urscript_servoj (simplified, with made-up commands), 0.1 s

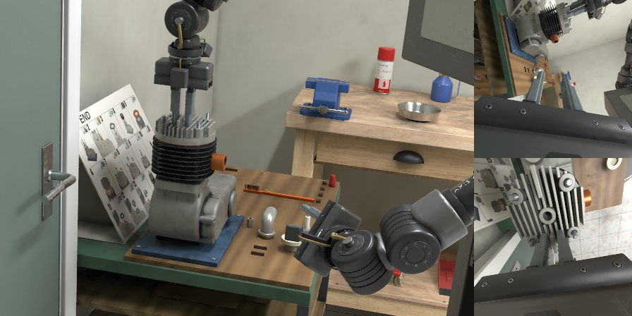R joints 99 2 -125 54 -68 27 -94, 651 -140 1111, -1 -2 -100, -85 53 0, 15. L joints 55 45 -96 64 3 67 -69, 536 225 1031, 1 -100 -9, -53 -8 84, 30. Torso joints 932. Base. Camera 1110 1360 1542, -35 -89 -31, -94 34 8
right: servoj([1.7247, 0.0328, -2.1784, 0.9378, -1.1832, 0.4702, -1.6365])
right: rq_move(219)
left: servoj([0.9515, 0.7815, -1.6838, 1.1227, 0.0466, 1.1680, -1.2122])
left: rq_move(186)
set_torso([0.932])
set_base([0.000, 0.000, 0.0000])

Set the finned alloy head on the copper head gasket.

right: servoj([1.7325, 0.0338, -2.1773, 0.9422, -1.1900, 0.4754, -1.6373])
set_base([0.000, 0.000, 0.0001])
